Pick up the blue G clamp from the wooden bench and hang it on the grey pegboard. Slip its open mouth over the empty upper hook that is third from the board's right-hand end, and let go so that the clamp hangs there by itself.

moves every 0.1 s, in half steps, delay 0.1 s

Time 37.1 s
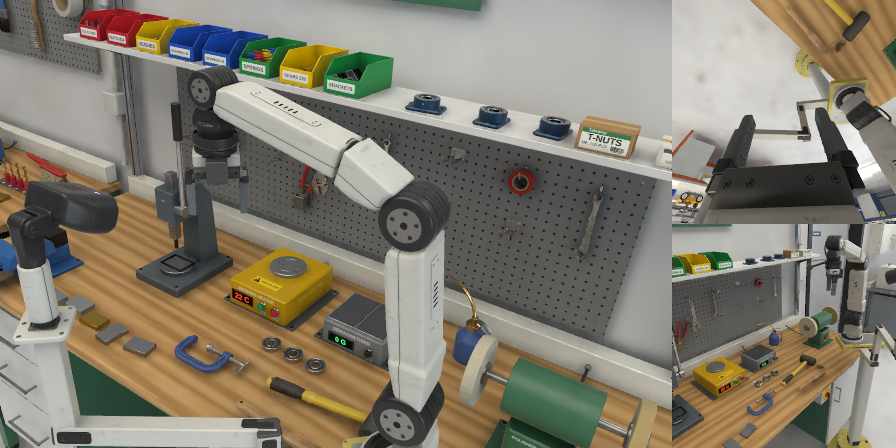C527 R458603456500600500598500520068

hold
R497508506500498500500
R494518513500496500500
R488536529500494502500
R481554542499490504500
R475574555499486504500
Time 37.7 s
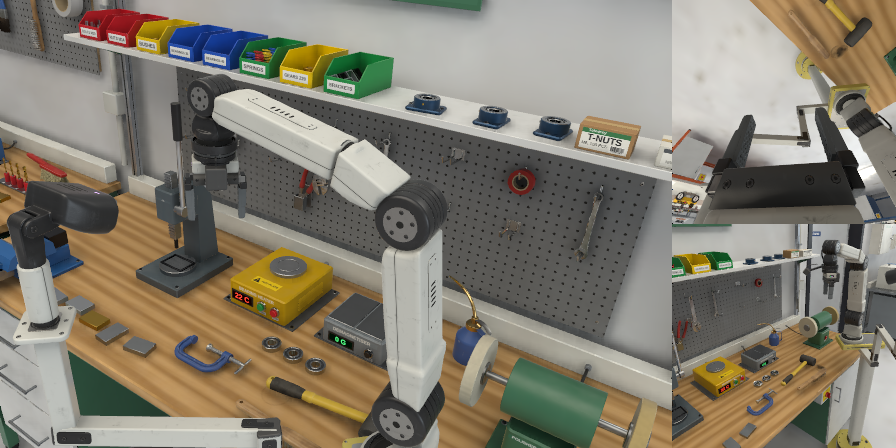C527 R456609461499600500597501524068

R471588567499482504500
R468596575499480504500
R466598576499480504500
R466598576501482504500
R466598576501482506500
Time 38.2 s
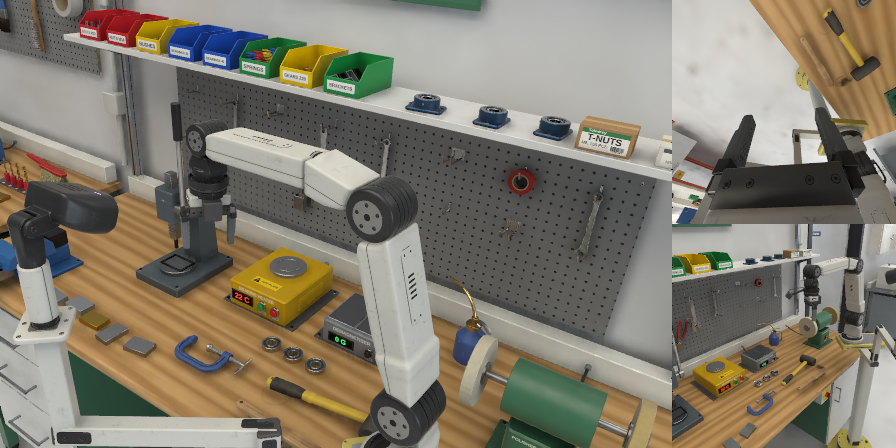C527 R448633479496600498592505539068

R466598576501482506500
R466596576501480506500
R466596576501480504500
R466598574501482504500
R467600572501482504500
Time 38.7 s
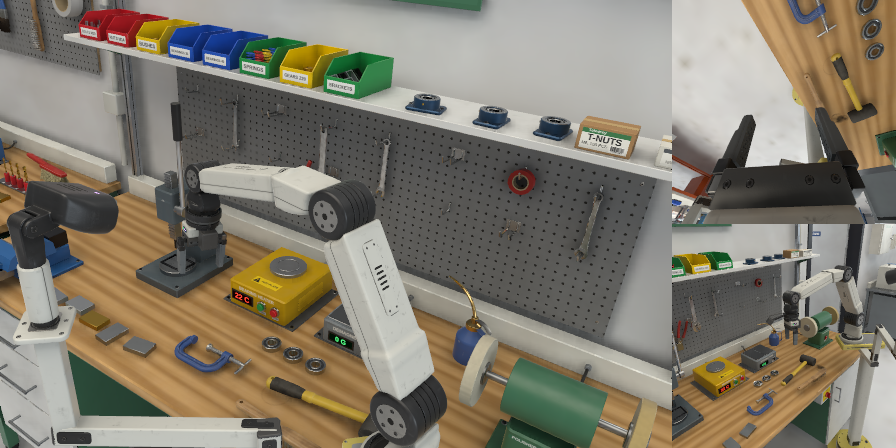C527 R439659499491600498583508555068

R469602573501482506500
R469604569501482506500
R472606565501482506500
R474610559503480504500
R475612555503480504500
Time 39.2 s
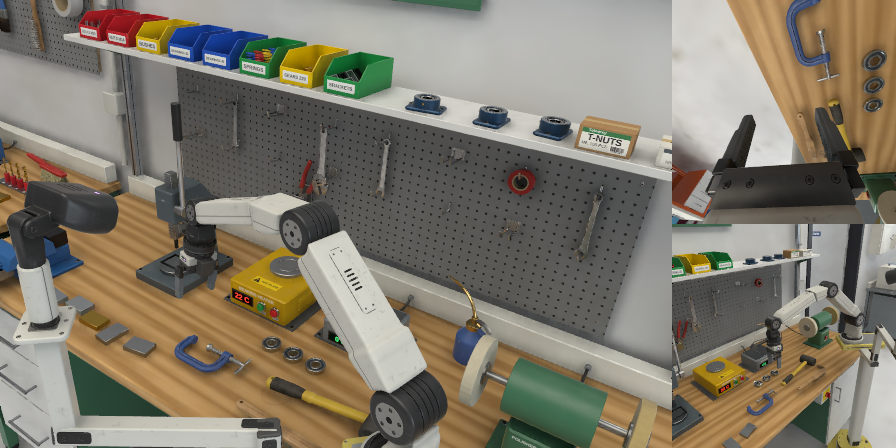C527 R431686517487599497572512568068

R478616548503480506500
R481618542503480506500
R484610534503482506500
R489598525503484504500
R494576517501488504500
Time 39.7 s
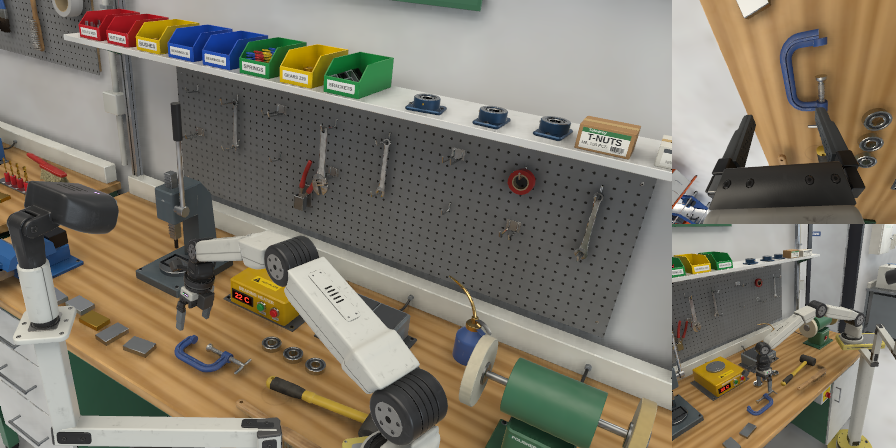C527 R426716528483598497558513580068

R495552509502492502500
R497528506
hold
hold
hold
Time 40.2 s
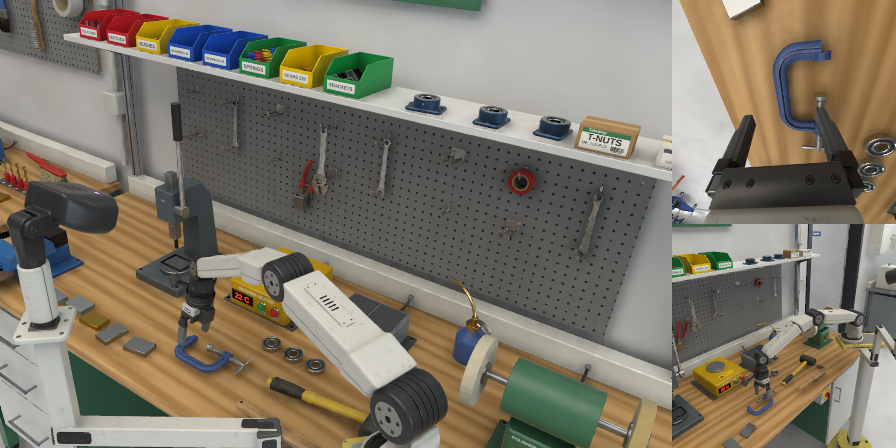C527 R425726530482598497554513583068

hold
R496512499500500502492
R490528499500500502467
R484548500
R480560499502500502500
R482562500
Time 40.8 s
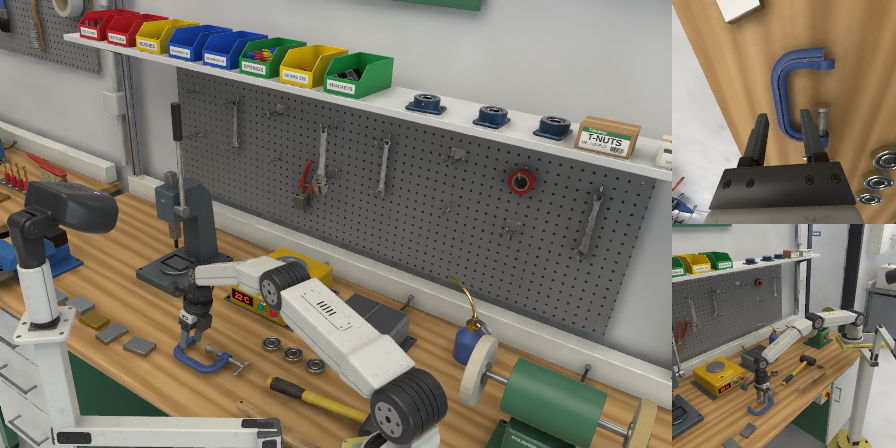C527 R422733530481598497554513583035

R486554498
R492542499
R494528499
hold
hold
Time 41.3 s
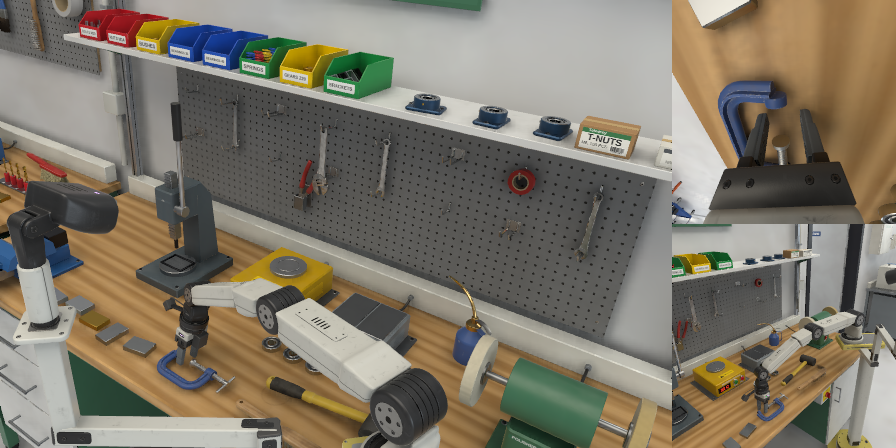C527 R420744530480598497554513583035

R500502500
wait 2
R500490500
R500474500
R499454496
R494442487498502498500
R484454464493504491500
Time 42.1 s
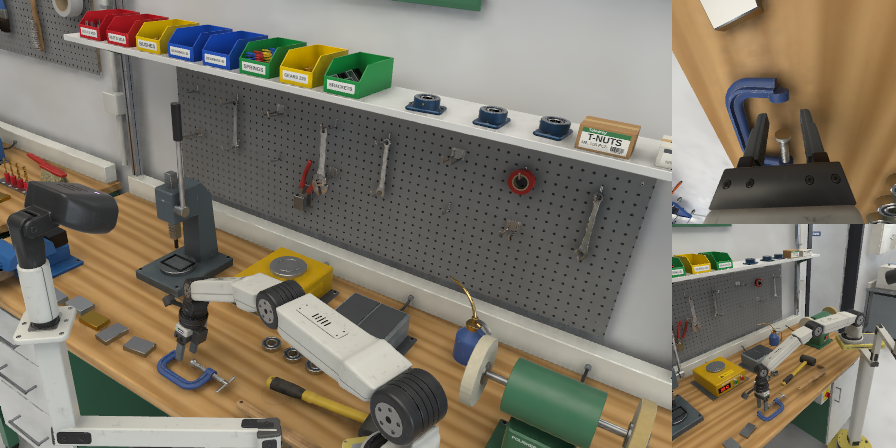C527 R420739530480598497554513583035

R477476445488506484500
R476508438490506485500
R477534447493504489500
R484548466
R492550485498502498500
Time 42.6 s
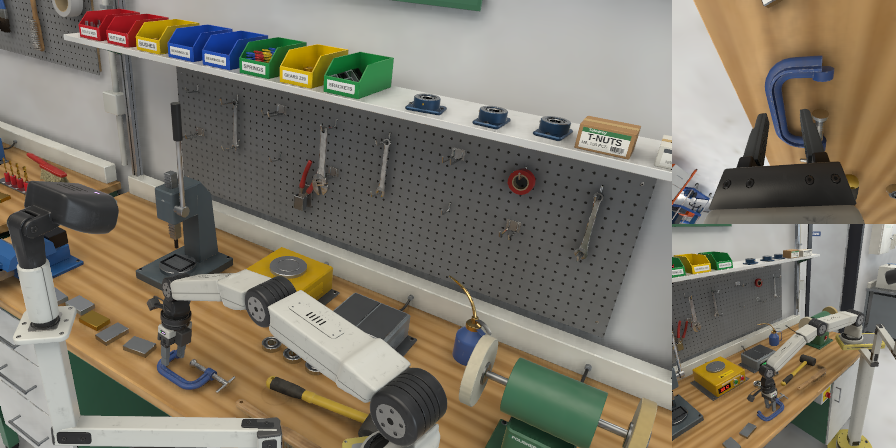C527 R414736517490599491559513580035

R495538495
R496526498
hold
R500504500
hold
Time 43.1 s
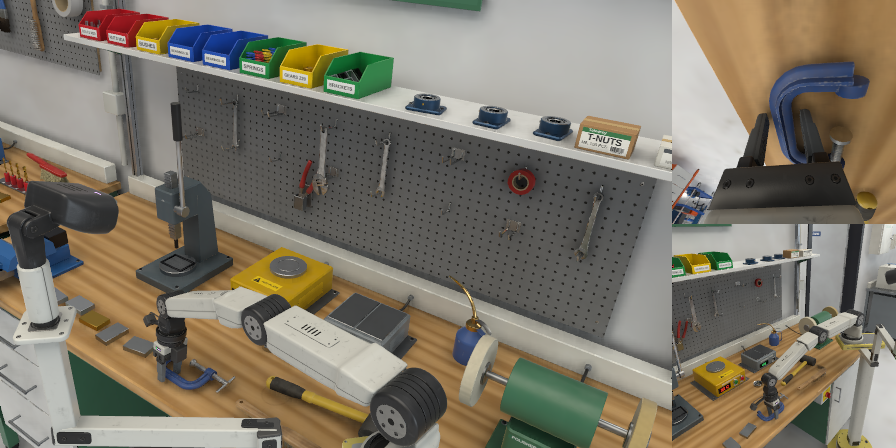C527 R413745515491599491560513579035

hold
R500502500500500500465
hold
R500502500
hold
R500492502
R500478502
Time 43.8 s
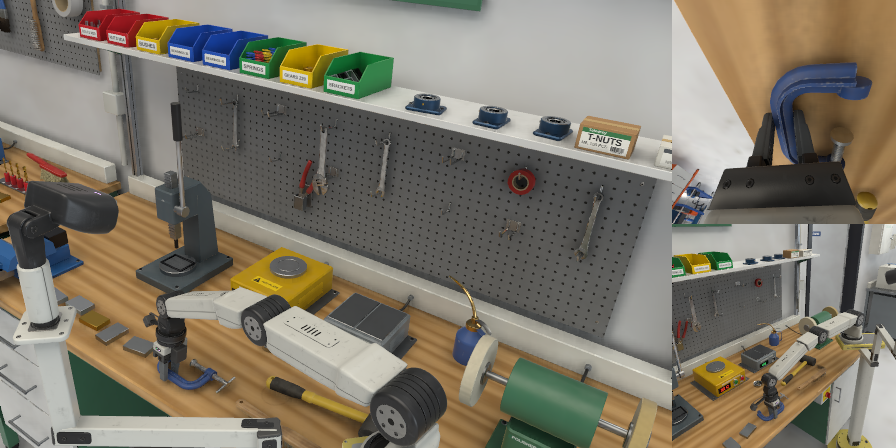C527 R413745515491599491560513579021

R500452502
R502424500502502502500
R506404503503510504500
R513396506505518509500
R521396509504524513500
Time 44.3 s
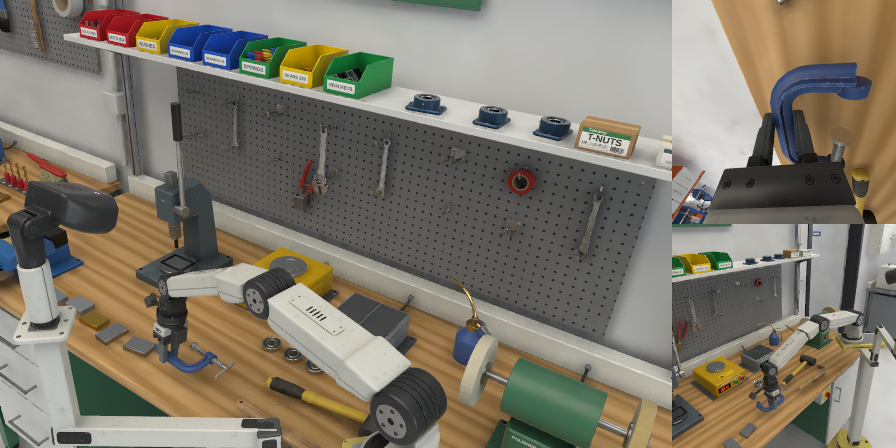C527 R414729516487599493563514576021

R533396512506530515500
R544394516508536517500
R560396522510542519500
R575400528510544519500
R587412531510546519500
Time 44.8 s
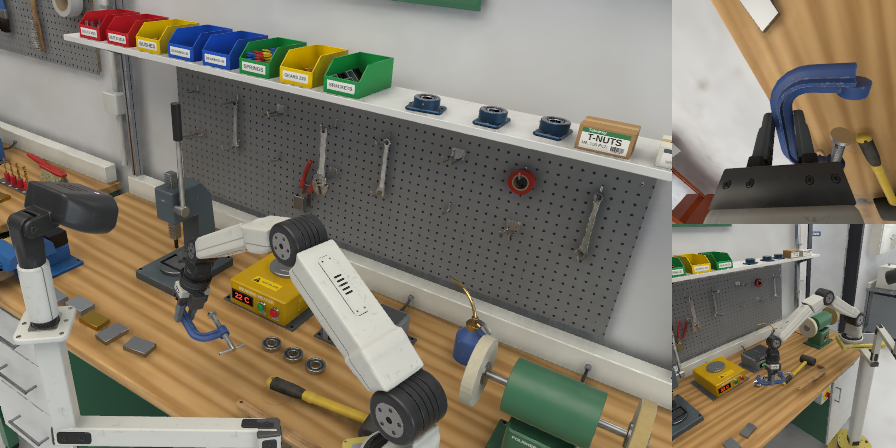C527 R425702520470595507581522554021

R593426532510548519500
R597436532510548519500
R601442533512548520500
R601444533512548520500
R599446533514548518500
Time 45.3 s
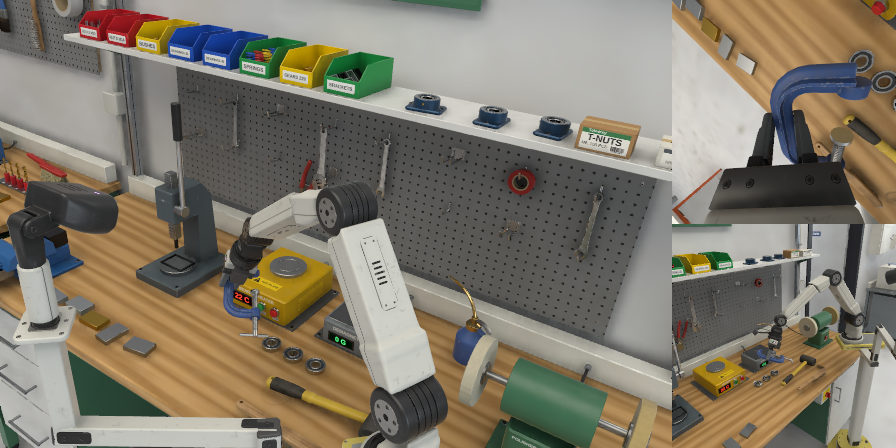C527 R450685528461586531592535518021

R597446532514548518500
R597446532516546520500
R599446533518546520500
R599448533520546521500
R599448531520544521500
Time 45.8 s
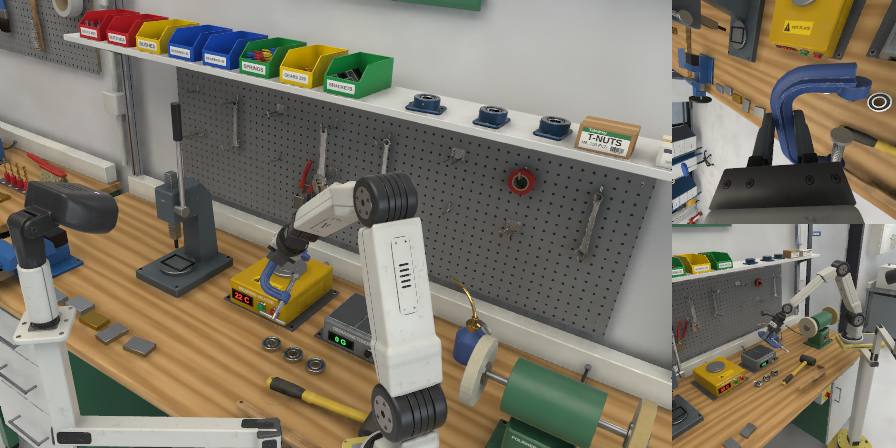C527 R476671537465572560584552486021

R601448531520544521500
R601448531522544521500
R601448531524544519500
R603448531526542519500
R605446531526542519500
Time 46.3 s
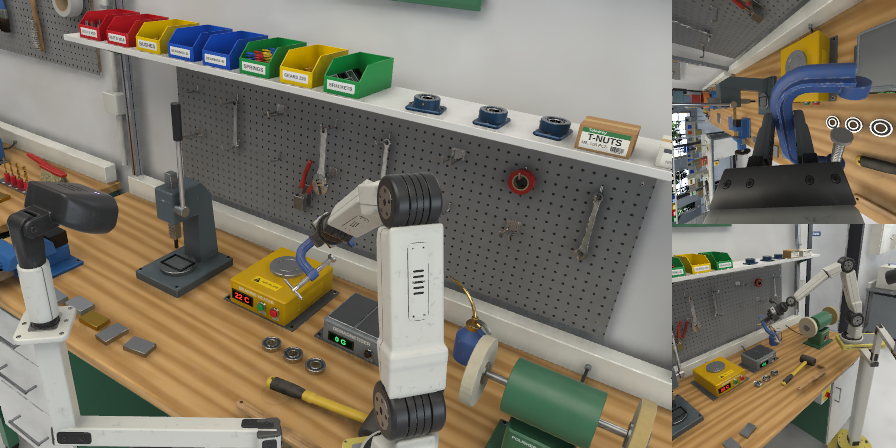C527 R502657546483552583563571468021

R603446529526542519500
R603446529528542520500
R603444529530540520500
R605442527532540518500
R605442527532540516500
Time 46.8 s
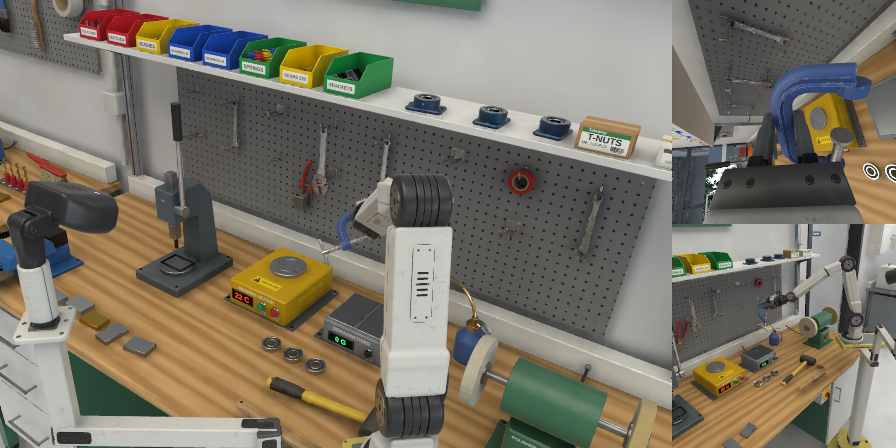C527 R530643554510528595537588470021

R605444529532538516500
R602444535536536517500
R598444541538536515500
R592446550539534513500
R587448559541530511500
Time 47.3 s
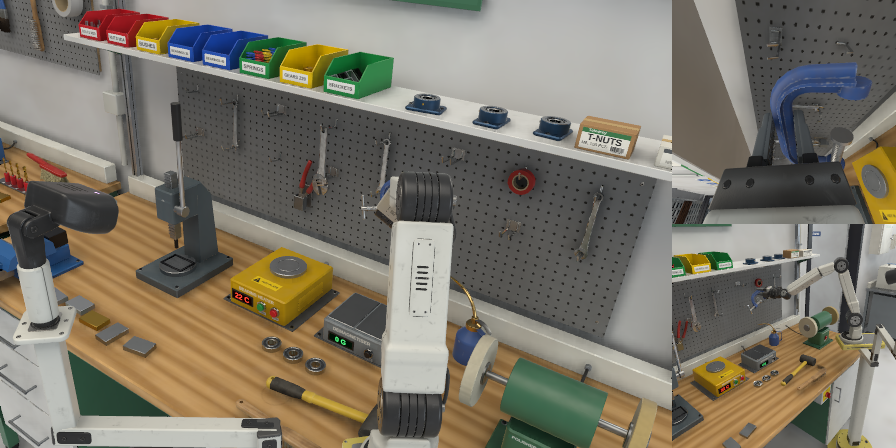C527 R557628563540501592517598492021

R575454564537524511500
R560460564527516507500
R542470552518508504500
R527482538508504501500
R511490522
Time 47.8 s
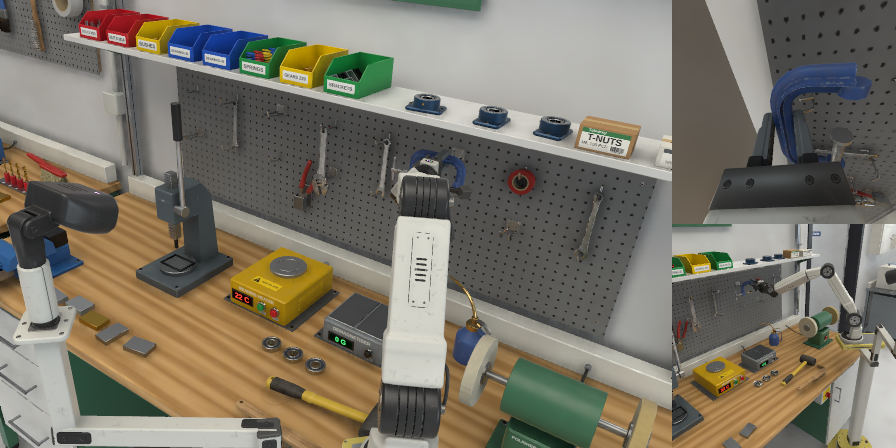C527 R574618578555482581510598514021

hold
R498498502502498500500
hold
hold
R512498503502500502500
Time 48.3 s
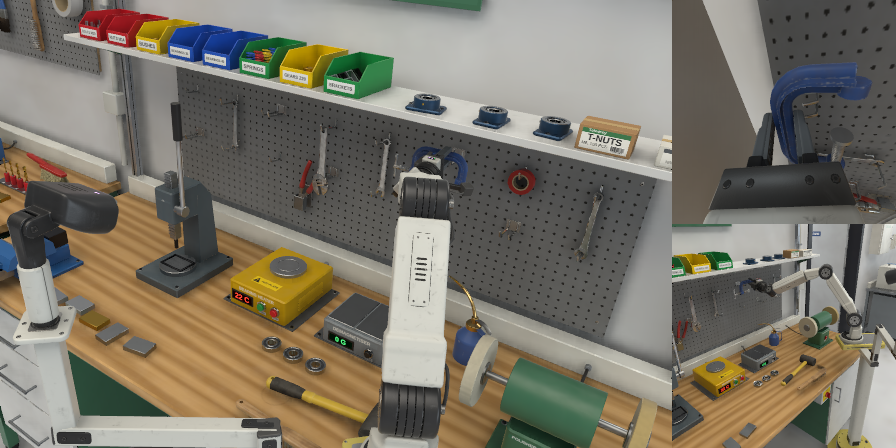C527 R575618580555482581511598515021

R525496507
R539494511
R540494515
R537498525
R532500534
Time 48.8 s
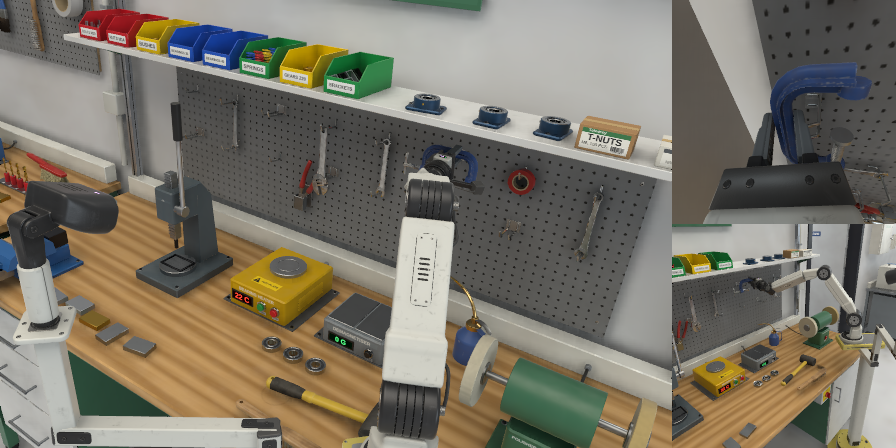C527 R582617582555482581510598515021

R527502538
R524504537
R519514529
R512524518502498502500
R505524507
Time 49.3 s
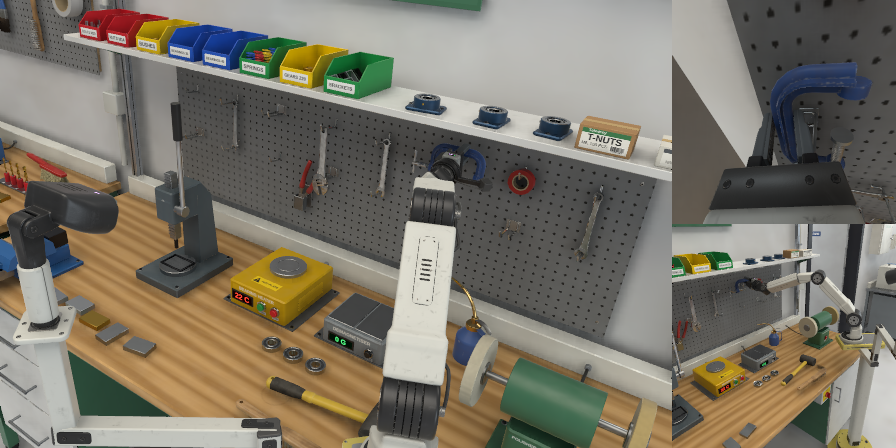C527 R589620591555482581510598515021

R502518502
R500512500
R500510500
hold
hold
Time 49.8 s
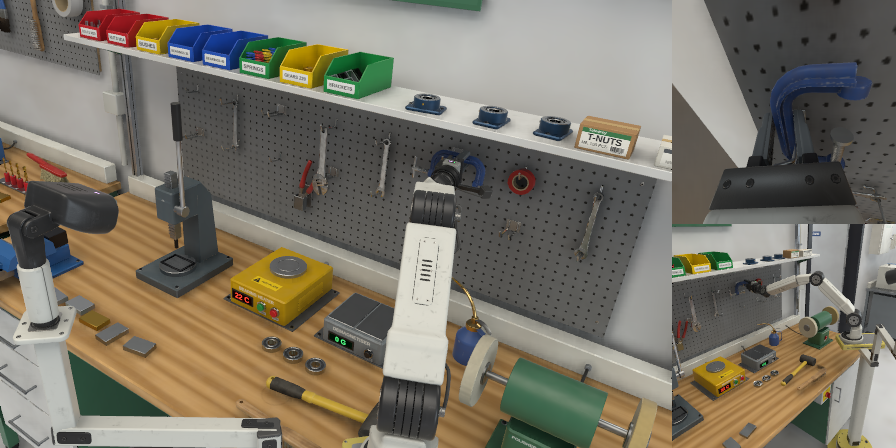C527 R589624592555481582509598516021

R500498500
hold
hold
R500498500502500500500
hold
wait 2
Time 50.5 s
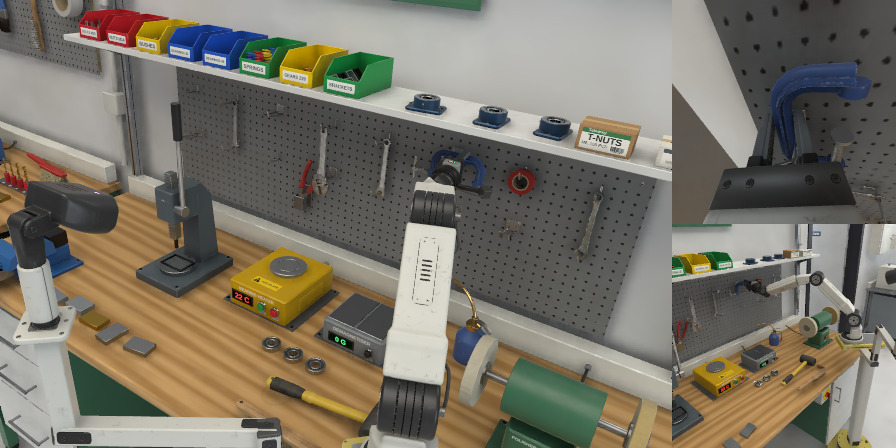C527 R589624592555481582509598516021

hold
R500500500498500500519
hold
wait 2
R498502498500500500528
R492502487
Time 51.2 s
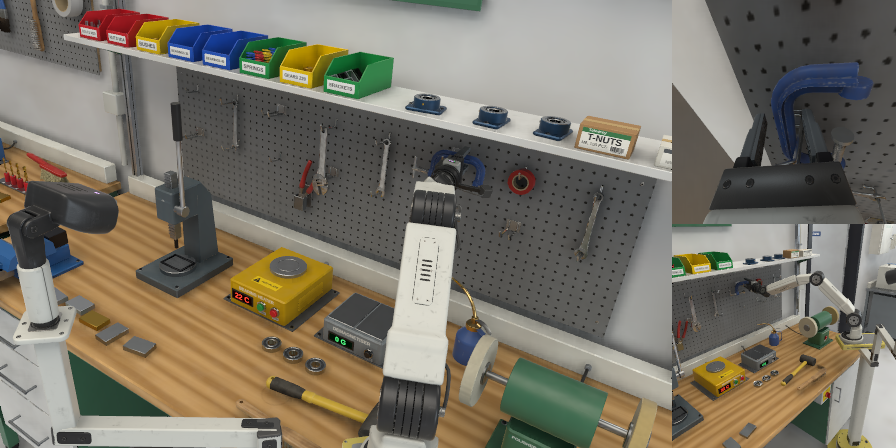C527 R589624592555482582509598515040

R479500471502500500500
R466500449
R454500432
R449500423
R453500427
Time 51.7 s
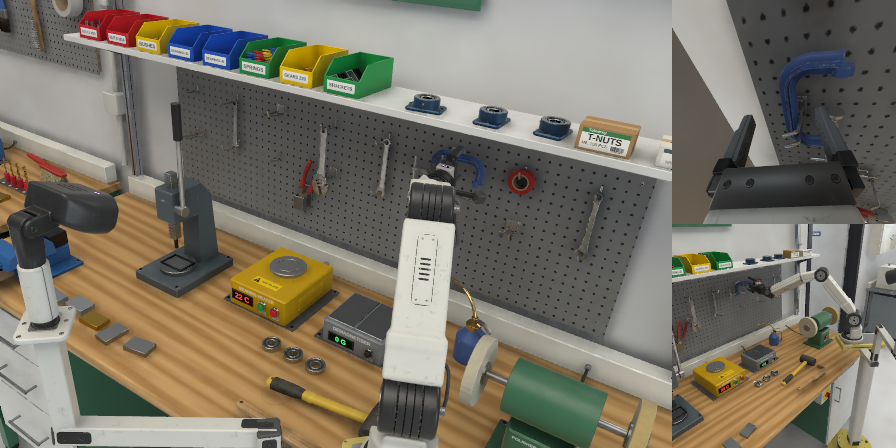C527 R583624582555481582509598516068

R465500443
R476500463
R488502482
hold
hold
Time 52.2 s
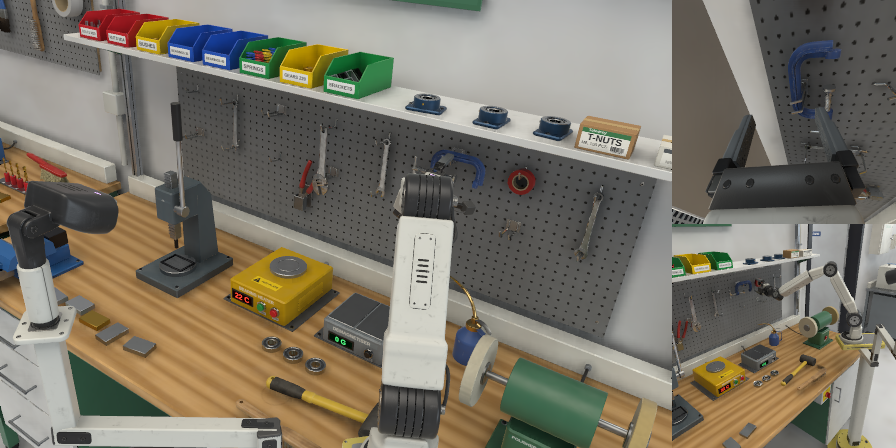C527 R574624569555481582509598516068

hold
hold
hold
hold
hold
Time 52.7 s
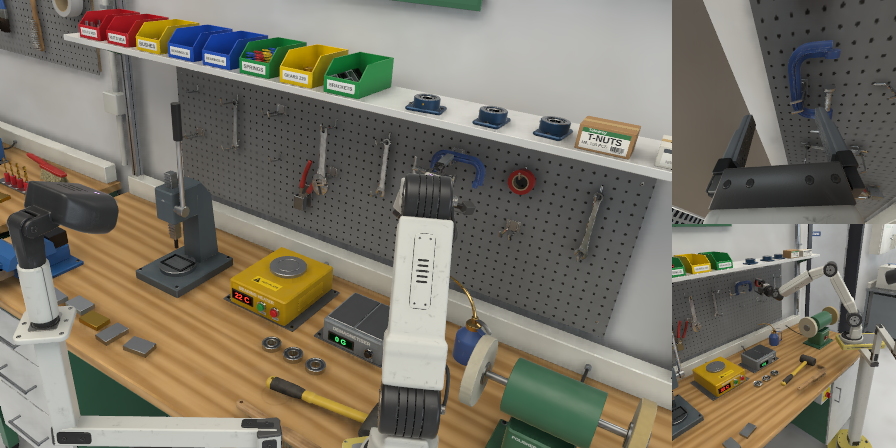C527 R574624569555481581509598516068

hold
hold
hold
hold
hold
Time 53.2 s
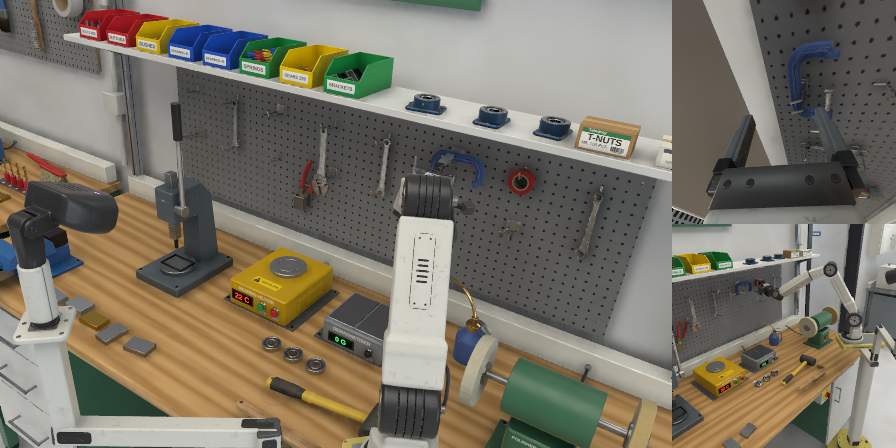C527 R574624569555481581509598516068

done
